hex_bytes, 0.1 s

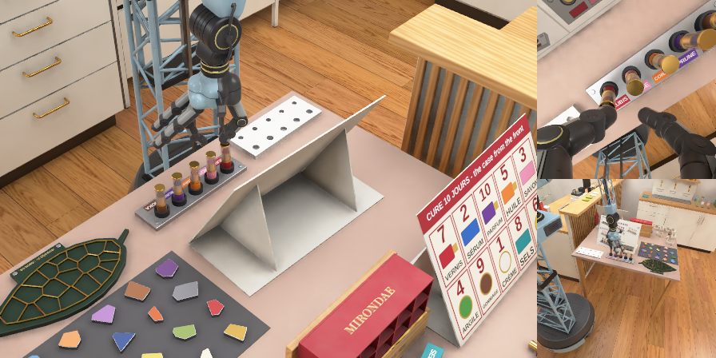R -103 1019 1247, -4 100 -1, -99 -4 -16, 25, tips 0 -24 174, 30 125 157, 0 25 178, -30 125 157. Base. Camera 1982, 1 68 74, 100 -2 0

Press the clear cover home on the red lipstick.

8037FC7EA800800800C888007D080B800800800800818801800800800800800800
